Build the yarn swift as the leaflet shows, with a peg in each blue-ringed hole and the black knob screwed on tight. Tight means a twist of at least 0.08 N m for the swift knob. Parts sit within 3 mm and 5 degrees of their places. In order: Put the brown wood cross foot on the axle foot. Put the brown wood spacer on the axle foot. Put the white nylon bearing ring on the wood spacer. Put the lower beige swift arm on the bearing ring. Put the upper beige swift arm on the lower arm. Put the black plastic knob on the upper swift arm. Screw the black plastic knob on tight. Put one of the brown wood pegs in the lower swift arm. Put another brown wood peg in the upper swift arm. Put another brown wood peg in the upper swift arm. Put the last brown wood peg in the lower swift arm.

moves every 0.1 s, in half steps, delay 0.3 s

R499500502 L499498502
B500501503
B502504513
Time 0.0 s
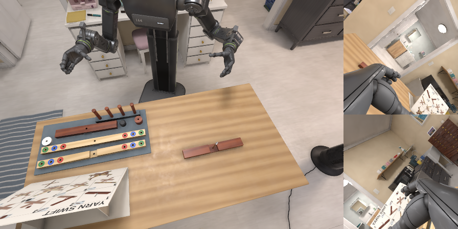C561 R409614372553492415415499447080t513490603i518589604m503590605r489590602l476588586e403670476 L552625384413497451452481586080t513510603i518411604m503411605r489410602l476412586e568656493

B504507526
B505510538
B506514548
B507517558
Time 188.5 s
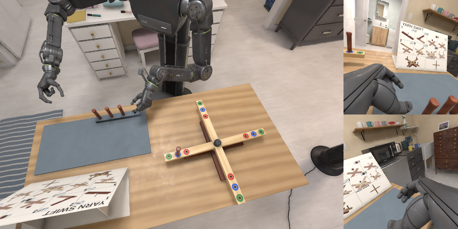C561 R371649356550558436421500439044t512511604i520568605m505568605r492534555l483533550e366607472 L455663353420557481477500597018t513482605i513439606m506463562r492466555l482467550e547670418

hold
L501500503500500500500
L502498501
hold
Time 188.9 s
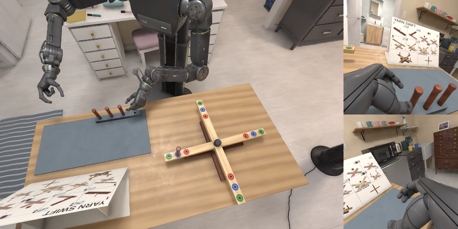C561 R372649356550558436421500439044t512511604i520568605m505568605r492534555l483533550e366607472 L448666356419556484481500598018t513482605i513439606m506463562r492466555l482467550e542671418

L498502499
L488510498
L476518496
L469524493
L466524494e470498493
L468522495e479496488
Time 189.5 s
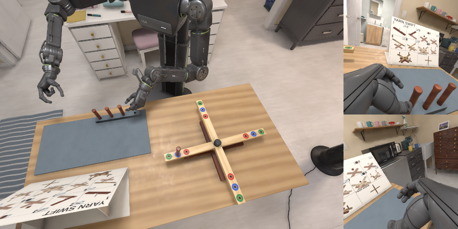C561 R371649356550558436421500439044t512511604i520568605m505568605r492534555l483533550e366607472 L448666356419556484481500598018t513482605i513439606m506463562r492466555l482467550e541671418

L476518496e485494484
L486510497
hold
hold
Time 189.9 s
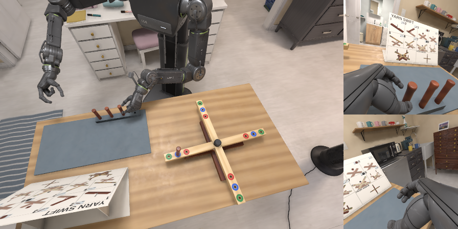C561 R371649356550558436421500439044t512511604i520568605m505568605r492534555l483533550e366607472 L442670354419557484481500598018t513482605i513439606m506463562r492466555l482467550e537671418

hold
hold
L504498501t500496500i500504500
Lt500494500i500509500
Lt500494500i500507500
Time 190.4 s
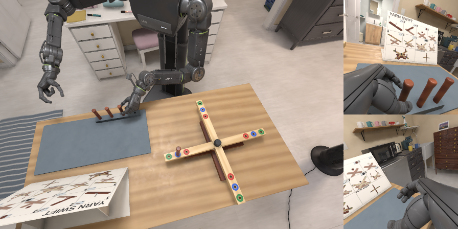C561 R371649356550558436421500439044t512511604i520568605m505568605r492534555l483533550e366607472 L440672354419557484481500598018t513482605i513439606m506463562r492466555l482467550e536670417

Lt500495500i500507500
Lt500495500i500505500
Lt500498499i500504499
Lt500493498i501508497m500500499r500500499l500500499
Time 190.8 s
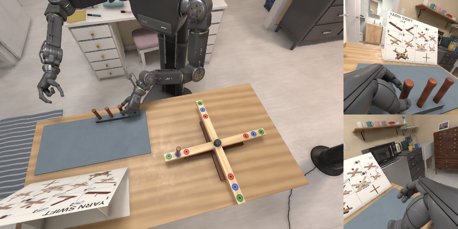C561 R371649356550558436421500439044t512511604i520568605m505568605r492534555l483533550e366607472 L440672354419556484481500598009t513477605i513446606m506463562r492466555l482467550e536670417

Lt501488496i502512495m500500497r500500497l501500498
Lt501487496i502512496
L502492501t501486496m500500497l501500498
L502482501m500500497r500500498l501500498
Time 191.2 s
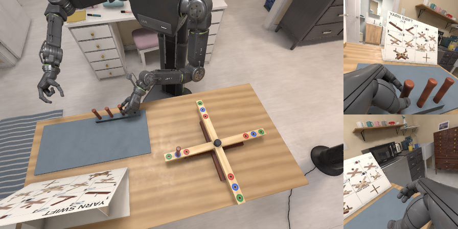C561 R371649356550558436421500439044t512511604i520568605m505568605r492534555l483533550e366607472 L440672354419557484481500598005t513474604i513450605m506463562r492466555l482467549e536670417

L502468501i502512496r500500498
L504458501m500500497r500500498l500500498
L502456501
L504460501m500500498r500500498l500500498
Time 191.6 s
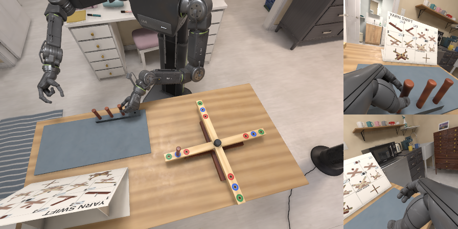C561 R371649356550558436421500439044t512511604i520568605m505568605r492534555l483533550e366607472 L440670354419556484481500598004t512473604i513450605m506463558r492466552l483467547e536670416

L502472501m500500498r500500498l500499498
hold
hold
Lt502488496m500499498r500499499l500499499
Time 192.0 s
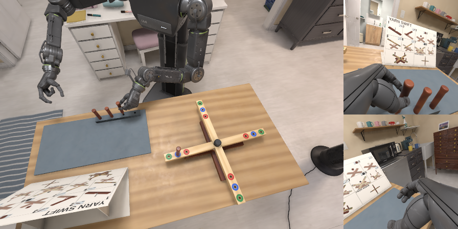C561 R371649356550558436421500439044t512511604i520568605m505568605r492534555l483533550e366607472 L440664354419557484481500598004t512473604i513450605m506463555r492467550l482467545e535670415

hold
hold
L509478499
L522460493499498502500r500499499l500499500e508492479
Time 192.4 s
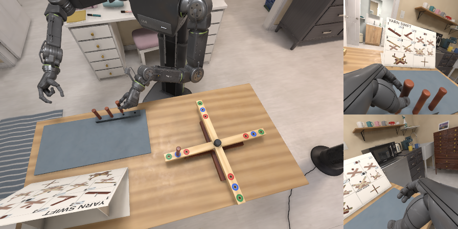C561 R371649356550558436421500439044t512511604i520568605m505568605r492534555l483533550e366607472 L440663354419557484481500598004t513473604i513450605m506462553r492466548l482466543e534669414

L553448477
L585448459501496504500
L620460439500496506500
L642472426499494508500e616472480
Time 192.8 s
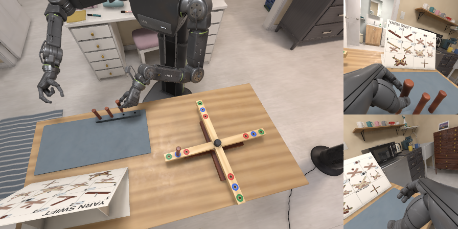C561 R371649356550558436421500439044t512511604i520568605m505568605r492534555l483533550e366607472 L442659353419556484480500598005t513473604i513450605m506462553r492465547l482465543e534669413

L655482420498490506500e624464486
L659486415498486506500e620458491
L657486414499482504500
L656486412499478502500
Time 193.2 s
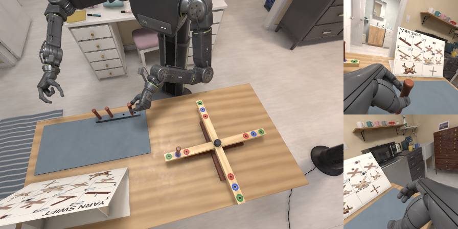C561 R371649356550558436421500439044t512511604i520568605m505568605r492534555l483533550e366607472 L457654345418554482478499598005t513473604i513450605m506462553r492465547l482465543e546666409

L654486411500474500500
L654486409500472500500e569458497
L652486409500470500500e560460494
L653486407501468498500e550460491
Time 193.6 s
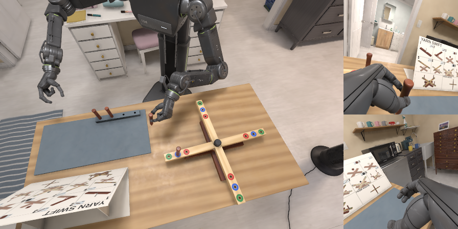C561 R372649356550558436421500439044t512511604i520568605m505568605r492534555l483533550e366607472 L484651330419552474469499595005t513473604i513450605m506462553r492465547l482465543e565660408

L652486404501466498500e537464486
L650488404501466498500e528466482
L649490401501466498500e518468475
L646490398501464498500e507470469
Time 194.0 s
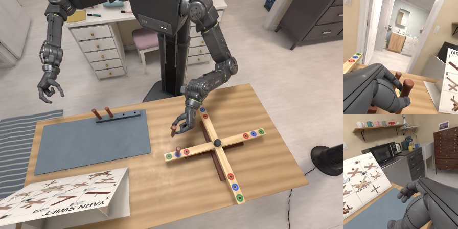C561 R372649356550558436421500439044t512511604i520568605m505568605r492534555l483533550e366607472 L508649314424552462454499589005t513473604i513450605m506462553r492465547l482465543e575653408

L643490394501462496500e494470457
L640492391503460497500e483470447
L635494387503458497500e468470435
R501500503 L629498385503456497500e455468426
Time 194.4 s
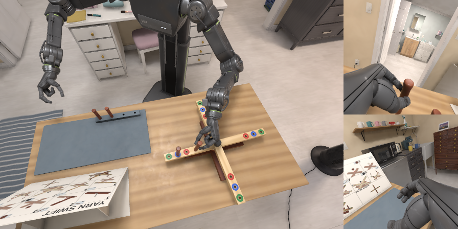C561 R372649356550558436421500439044t512511604i520568605m505568605r492534555l483533550e366607472 L532648298432553449439499580005t513473604i513450605m506462553r492465547l482465543e580647405

L619506390503456497500
L605516400503458497500
L574530425503466497500
L546538451503474497500
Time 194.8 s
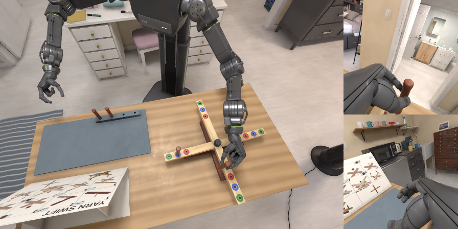C561 R372649356550558436421500439044t512511604i520568605m505568605r492534555l483533550e366607472 L554647279445554437424498565005t513473604i513450605m506462553r492465547l482465543e577642396

L522532476
hold
hold
hold
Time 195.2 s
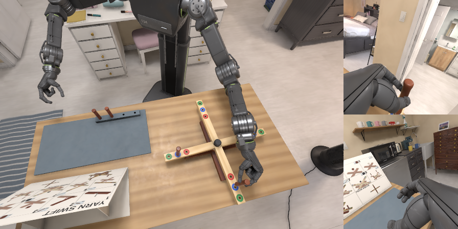C561 R372649355550558436421500439044t512511604i520568605m505568605r492534555l483533550e366607472 L566651267457556429414497551005t513473604i513450605m506462553r492465547l482465543e568638386

L497500501
Lt500488496i502513495r499499500
hold
hold
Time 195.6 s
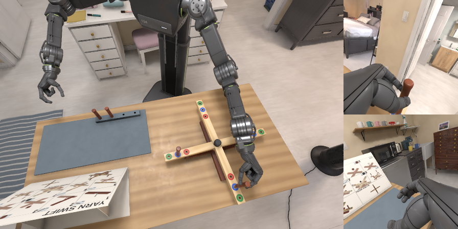C561 R372649356550558436421500439044t512511604i520568605m505568605r492534555l483533550e366607472 L567653266459557428413498548005t513473604i513450605m506462553r492465547l482465543e566638384

L499502502499500497500
L497506501498500495500
L497512503496500492500
L497514503496500494500
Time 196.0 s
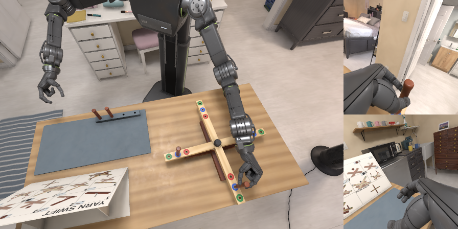C561 R372649356550558436421500439044t512511604i520568605m505568605r492534555l483533550e366607472 L567653266459557428413498548005t513473604i513450605m506462552r491464547l482465543e565638384

L497514503
L499514502
L499514502
L501514503
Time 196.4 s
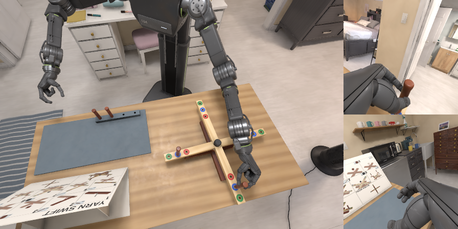C561 R372649356550558436421500439044t512511604i520568605m505568605r492534555l483533550e366607472 L566655266461557428413502549005t512473604i513450605m506462552r491464547l482465543e565639384

L499512504
L499512504
L499510504
L501506503
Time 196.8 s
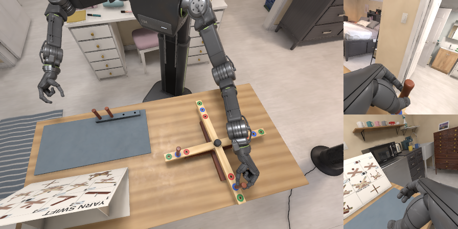C561 R372649356550558436421500439044t512511604i520568605m505568605r492534555l483533550e366607472 L566658265461556427413502549005t512473604i513450605m506462553r491464547l482465543e564639385

L501502503
hold
hold
hold
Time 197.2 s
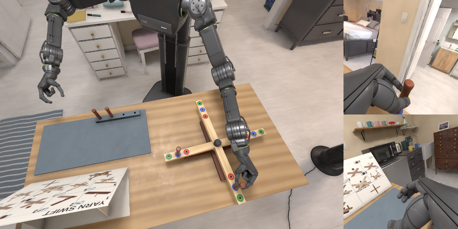C561 R372649356550558436421500439044t512511604i520568605m505568605r492534555l483533550e366607472 L566660266461556427413502549005t512473604i513450605m506462553r491464547l482465543e564640385

hold
hold
L499496504
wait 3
Lt501490497i501509497
Lt500497499i500503499
Lt500501500i500499500
Lt500501500i500499500
Lt500502500i500499500
Lt500502500i500498500
Lt500505500i500494500m500500501r500501501l500501501
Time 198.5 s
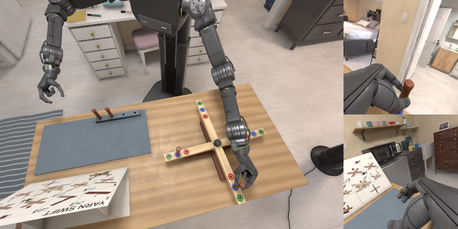C561 R372649356550558436421500439044t512511604i520568605m505568605r492534555l483533550e366607472 L566660266461556427413502549007t512475604i513448605m506462552r491464547l482465543e564640385

Lt500503500m500500502r500501504l500500502
Lm500501505r500501503l500501503
Lr500501506l501502505
L502496505t501502500i500498500m499500505r500501504
L508486518t501503500i500497500m499500505r500501504l500500502
